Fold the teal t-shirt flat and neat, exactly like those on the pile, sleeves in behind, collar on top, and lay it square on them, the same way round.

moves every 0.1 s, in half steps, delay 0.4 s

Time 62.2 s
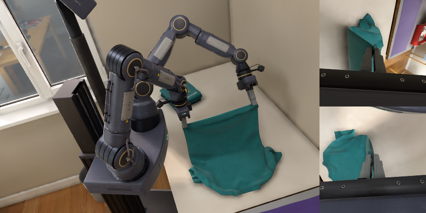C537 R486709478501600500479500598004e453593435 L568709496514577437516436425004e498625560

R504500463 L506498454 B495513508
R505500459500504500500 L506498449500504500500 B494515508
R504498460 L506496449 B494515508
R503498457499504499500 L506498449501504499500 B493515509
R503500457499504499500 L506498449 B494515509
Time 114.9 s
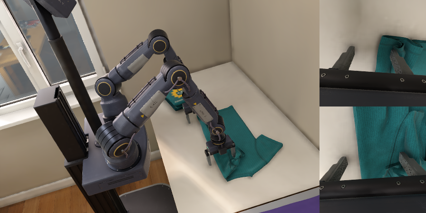C537 R522761466503600501597497524110e487631466 L500761545503600501598497521075e471629539

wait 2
L489500498
L480500495
L476500494
L473500494
L471500493
L471500493
L471500493
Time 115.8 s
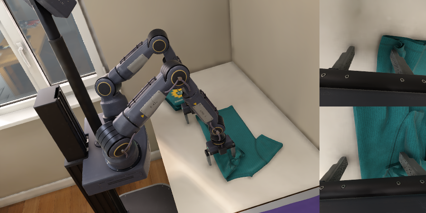C537 R522761466503600501597497524110e486631466 L497761544503600501598497521075e471628539

L471500496
L473500494
L473500494
L476500494
L477500496
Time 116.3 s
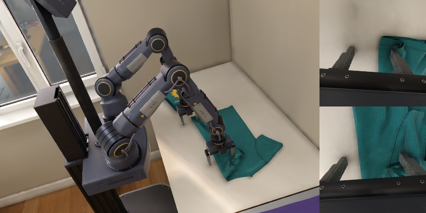C537 R522761466503600501597497524110e487631466 L490761542503600501598496521075e470626538

L484500497
hold
hold
hold
R490500496
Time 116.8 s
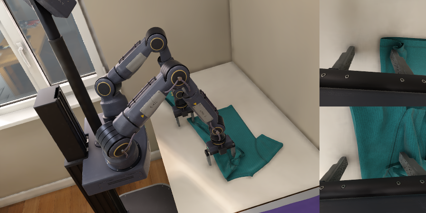C537 R522761466503600501597497525110e487631466 L484761541503600501598497521075e469625538

R483500495
R478498494
R476498494
R474500493
R474500493
R474498493
